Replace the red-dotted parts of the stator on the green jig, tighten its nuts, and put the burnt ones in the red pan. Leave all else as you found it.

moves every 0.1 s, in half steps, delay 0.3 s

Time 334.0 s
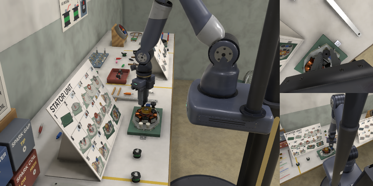C527 R506655532500600500583500555025e524514527

R502500500500618500500
R502500500500616500500
R502500500498620500500
R502500500498620500500
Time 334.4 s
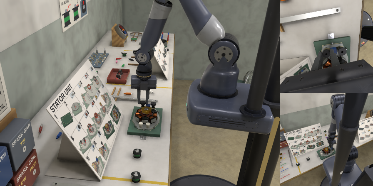C527 R506655532500600500596500471025e524514527

R502500500498618500500
R502500500498618500500
R502500500498616500500
R502500500498620500500
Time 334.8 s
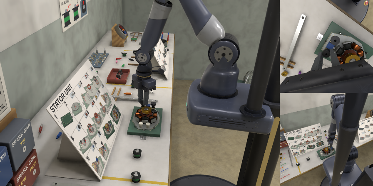C527 R506655532499600500536500407025e524514527

R502500500498618500500
R502500500498620500500
R502500500500616500500
R502500500500620500500
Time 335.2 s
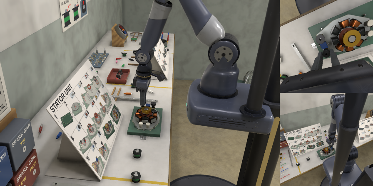C527 R506655532500600500460500408025e524514527

R502500500500616500500
R502500500498616500500
R502500500498616500500
R502500500500620500500
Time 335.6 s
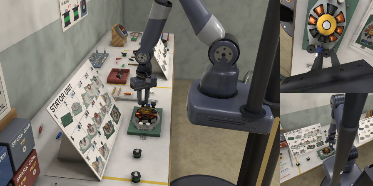C527 R506656532500600500401500485025e524514527

R502500500500618500500
R502500500500616500500
R502500500500618500500
R502500500500618500500
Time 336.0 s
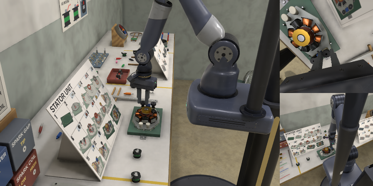C527 R506656532500600500419500559025e524514527

R502500500500562500515
R502500500500470500506
R502500500500404500500
R500498500500382500500
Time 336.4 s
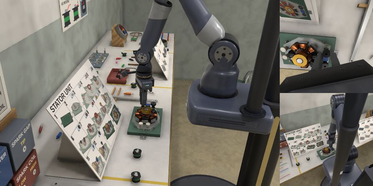C527 R506656532500600500490500600025e524514527

R500498500500384500500
R500498500500384500500
R502500500500384500500
R502500500500382500500
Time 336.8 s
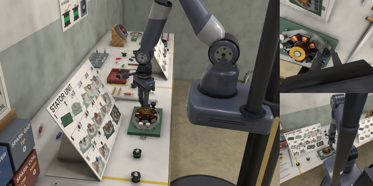C527 R506656532500600500422500563031e524514527

R502500500500384500500
R500498500500382500500
R500498500500382500500
R502500500500382500500
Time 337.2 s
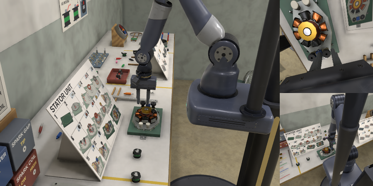C527 R506656532500600500402500479031e524514527

R502500500500380500500
R502500500500382500500
R502498500500382502500
R502498500500384500500
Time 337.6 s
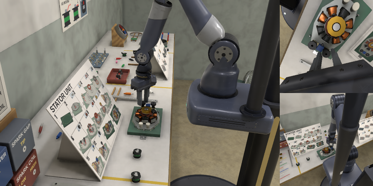C527 R506656531500600500455500411031e524514527

R501500502502380500500
R500500500502380500500
R502500500500384500500
R500498500500382500500
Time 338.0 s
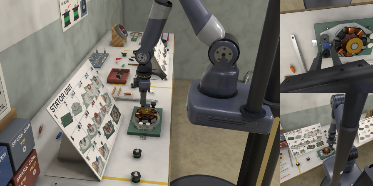C527 R506656532500600500532500405031e524514527

R500498500500384500500
R502498500500382500500
R502500500500382500500
R502500500500382502500
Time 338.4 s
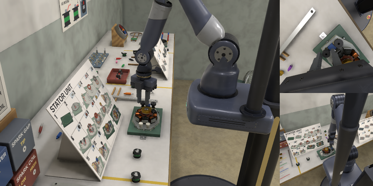C527 R506656532500600500594500465031e524514527

R502500500500382502500
R502500500502382500500
R500500500502432500485
R500498500500518500500
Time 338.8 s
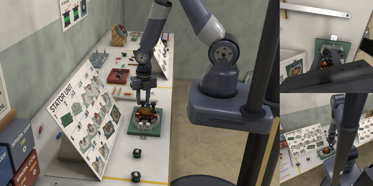C527 R506656531500600500586500551031e524514527

R502498500500578500500
R502498500500598500500
R502498500500598500500
R502498500500598500500
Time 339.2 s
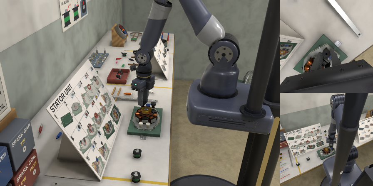C527 R506656531500600500579500562025e524514527

R502498500498600501500
R502498500500598502500
R502498500500596500500
R502498500500598500500
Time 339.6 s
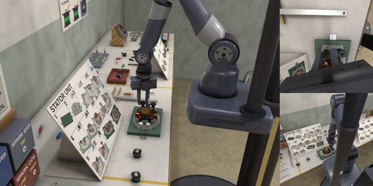C527 R506656531500600500600500492025e524514527

R502498500500578500500
R502498500500538500500
hold
hold
